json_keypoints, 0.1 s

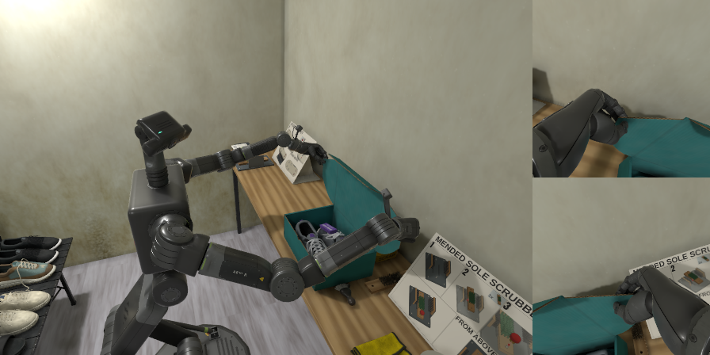R 743 -255 1121, 33 75 -58, 92 -40 0, 6, tips 15 36 123, 21 56 123, 4 59 124, -13 59 122, -28 60 109. L 732 265 1122, 37 -73 -57, -89 -45 0, 1, tips 16 -42 121, 21 -56 124, 4 -61 125, -13 -59 122, -27 -60 109. Base. Camera 76 -922 1762, 26 84 -48, 95 -30 -2
{"right": {"points": [703.5, -344.4, 1190.1, 730.8, -249.3, 1120.9, 754.8, -259.7, 1120.9], "thumb": [15.3, 36.2, 122.6], "index": [21.0, 55.6, 122.9], "middle": [4.1, 59.0, 123.7], "ring": [-12.7, 59.2, 122.0], "little": [-27.8, 60.5, 109.2]}, "left": {"points": [688.0, 352.8, 1190.4, 723.0, 259.9, 1122.2, 741.8, 269.3, 1122.3], "thumb": [16.1, -42.3, 121.2], "index": [21.2, -56.2, 124.1], "middle": [3.8, -60.6, 124.5], "ring": [-13.0, -59.3, 122.0], "little": [-27.2, -60.3, 109.0]}, "base": [0.0, 0.0, 0.000]}

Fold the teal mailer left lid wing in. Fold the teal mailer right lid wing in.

{"right": {"points": [703.6, -345.0, 1190.0, 733.8, -251.1, 1121.0, 752.1, -259.1, 1120.9], "thumb": [16.4, 45.4, 119.3], "index": [21.1, 53.7, 122.3], "middle": [4.1, 58.3, 123.4], "ring": [-12.6, 55.7, 120.8], "little": [-27.4, 59.3, 108.9]}, "left": {"points": [688.4, 351.3, 1190.1, 723.6, 258.4, 1122.1, 741.5, 267.3, 1122.1], "thumb": [16.6, -47.6, 118.5], "index": [20.0, -51.7, 122.5], "middle": [3.8, -56.6, 123.5], "ring": [-13.0, -55.3, 122.0], "little": [-27.2, -57.3, 109.0]}, "base": [0.0, -0.1, 0.000]}
